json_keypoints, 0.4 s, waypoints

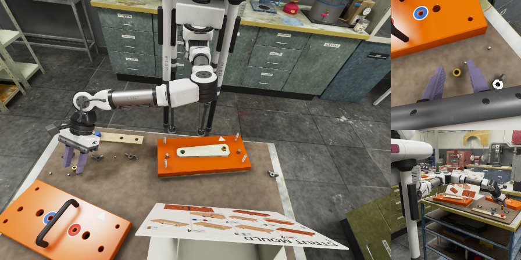R 825 -362 56, 59 -22 -77, -34 -94 0, 40. Base. Camera 1126 -7 649, -65 4 -76, -5 99 10
{"arm": {"points": [753.5, -336.2, 149.2, 835.1, -334.1, 56.2, 814.3, -390.9, 56.3]}, "base": [0.0, 0.0, 0.000]}

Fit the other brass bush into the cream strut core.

{"arm": {"points": [753.5, -335.9, 149.3, 828.3, -352.7, 56.3, 821.2, -371.9, 56.4]}, "base": [-0.5, 0.0, 0.000]}
